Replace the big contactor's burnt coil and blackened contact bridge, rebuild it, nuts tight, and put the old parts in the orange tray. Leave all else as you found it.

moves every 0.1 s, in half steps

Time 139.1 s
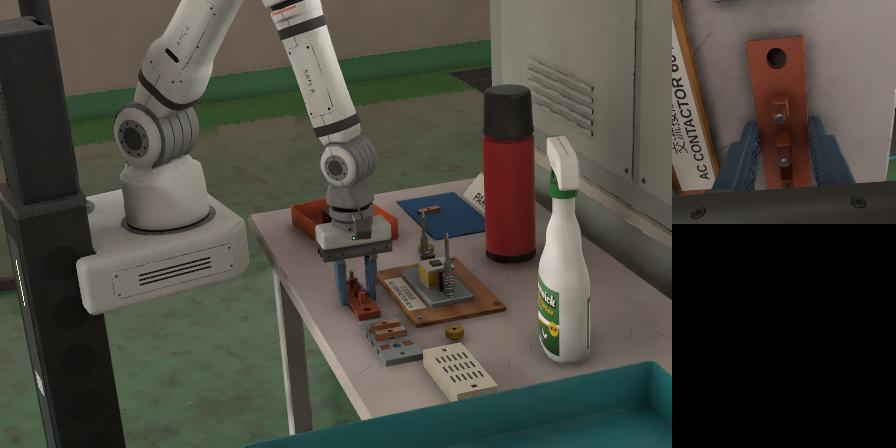C521 R494687656500600500403500474035e463543676

R502462499
R504432500
R512412500
R524402503
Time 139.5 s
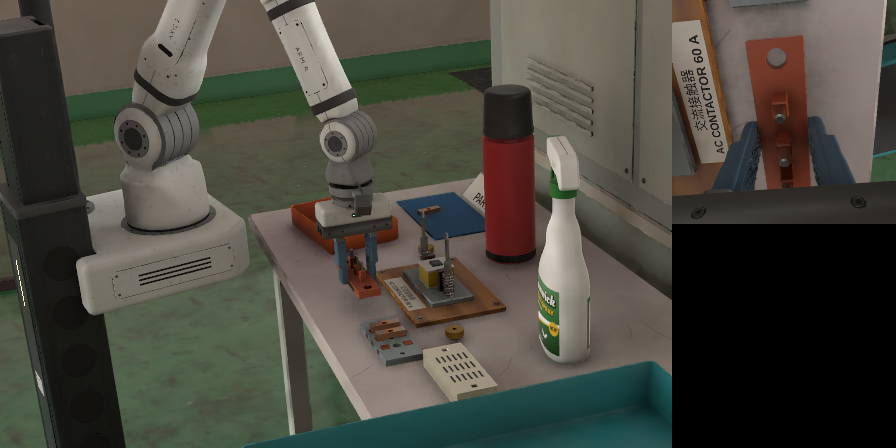C521 R495675656500600500403500474035e454537682

R534404504
R550412504
R565420506
R580436509
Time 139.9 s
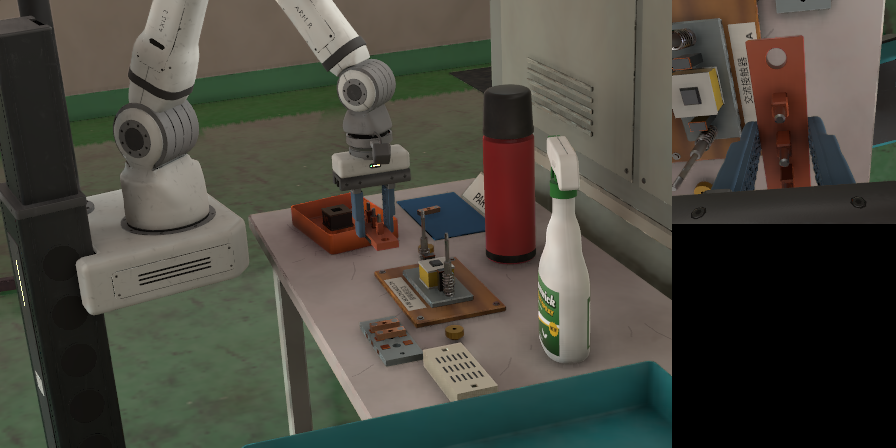C521 R505657657500600500403500474035e447532689

R590452510
R593478511
R585498510
R557516508
